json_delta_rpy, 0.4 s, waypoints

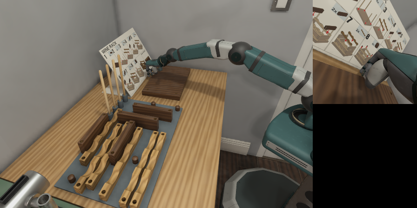R 867 217 800, 26 7 -96, 93 23 27, 0, tips 21 44 80, 17 47 124, 6 43 74. Base. Camera -48 853 1403, 64 -48 -60, -62 -79 -3

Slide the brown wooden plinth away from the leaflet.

{"arm": {"position": {"x": -27.3, "y": -9.1, "z": -18.1}, "rotation": {"roll": 0.1, "pitch": -0.1, "yaw": 0.1}, "thumb": {"thumb_x": -0.1, "thumb_y": -0.1, "thumb_z": -0.1}, "index": {"index_x": 0.0, "index_y": 1.0, "index_z": 0.0}, "middle": {"middle_x": 0.2, "middle_y": 0.3, "middle_z": 0.8}}, "base": {"forward": 0.9, "left": 0.0, "turn_left": 0.0}}
